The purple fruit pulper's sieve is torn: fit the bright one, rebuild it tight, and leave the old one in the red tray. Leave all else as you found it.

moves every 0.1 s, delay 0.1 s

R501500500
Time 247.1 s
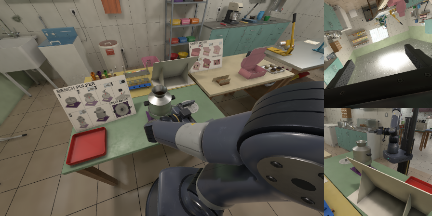C549 R546593328588506547453498588110e538526262

R497500504498498501500
R491500510494494503500
R487500515491490505500
R485500517489488506500
R483500518489488506500
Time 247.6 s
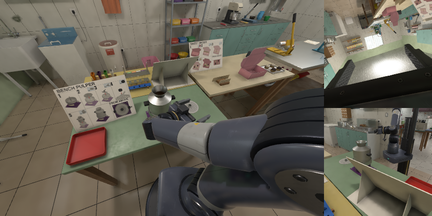C549 R541593334580519556442506581110e542526258

R482499519489488506500
R482499518489488506500
R482500518488487506500
R482500518488487506500
R482499518489488506500
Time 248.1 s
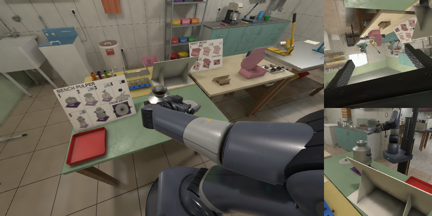C549 R530593344563541566424515563110e546526254

R481499518489487507500
R482500517489487507500
R482500516488487506500
R481499516488488506500
R481499516489488506500
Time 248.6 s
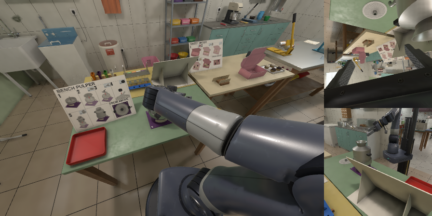C549 R519593354541563566410516540110e546526252

R482499516489488506500
R482499516489488506500
R481499516489487506500
R481499515488487506500
R482499515488487506500
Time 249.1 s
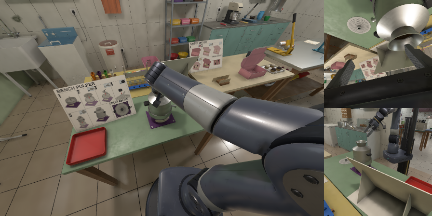C549 R509593362518580557402511515110e542526258

R482498515489488506500
R482498514489488506500
R484499513490489506500
R487499510492491505500
R492499506495494503500
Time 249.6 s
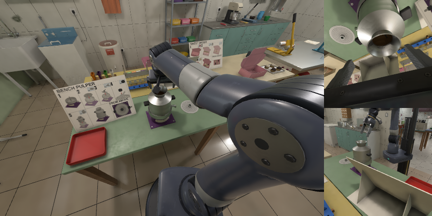C548 R497595369499591542400501494110e533528267

hold
R500499500
R501499499500500500500
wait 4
R502499499
hold
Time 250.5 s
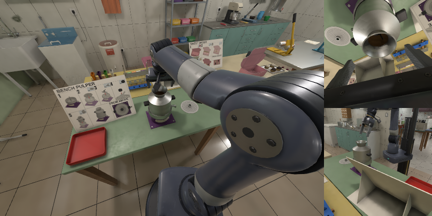C549 R498593370496592540400500491110e536527269

hold
R500502501
R499512505
R498523510
R497529514
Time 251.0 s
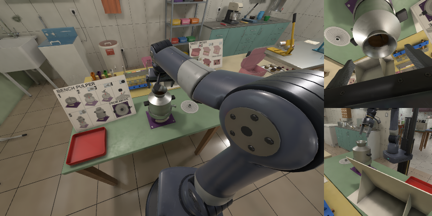C549 R498596372496592540400500491110e535527272

R497529514
R498524511
R500518508
R500515506
R500513505
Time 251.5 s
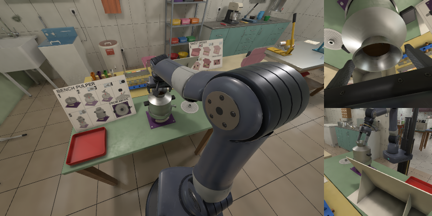C549 R494611378497592540400500492110e528531279

R501508503
hold
hold
R501499500500499500470
hold
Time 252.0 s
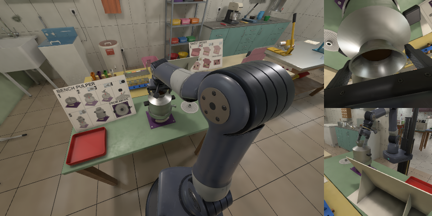C549 R494615379497592540400500492110e528531281

hold
R500499499
hold
hold
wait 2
R501487499
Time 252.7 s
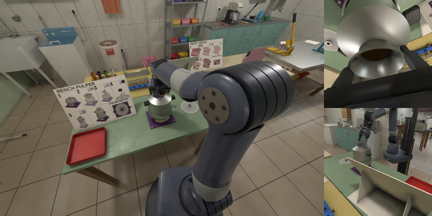C549 R494615379497592540400500491093e528531281

R501474499
R501461499
R501455498
R501457498
R502464500
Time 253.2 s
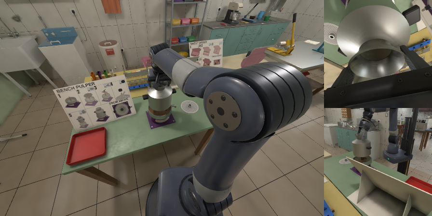C549 R494596379497592540400500491093e530530277

R505472506500501500500
R508478513500502500500
R513484525500503500500
R519488536501504500500
R523495543501504500500
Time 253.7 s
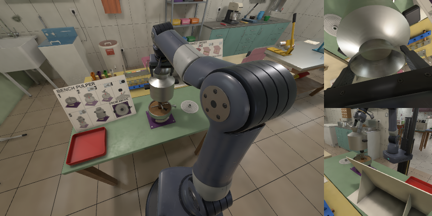C548 R500586390498592540400500495093e528532285

R523502545501504500500
R524510545500504500500
R523518543500504500500
R520525538501504500500
R517532534501504500500
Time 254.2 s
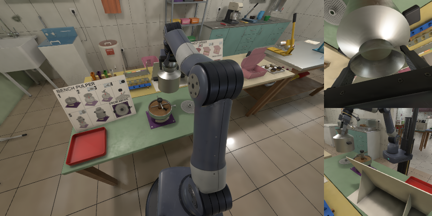C549 R512595414501592540400500503093e528542306

R515537528501503500500
R513542523501503500500
R510545517500504500500
R507548513500504500500
R505548509501504500500
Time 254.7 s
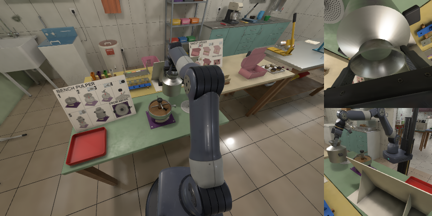C549 R518620426504592540400500510093e528552319

R504546505501504500500
R502538502500503501500
R501530500
R500518499500501500500
R500508498
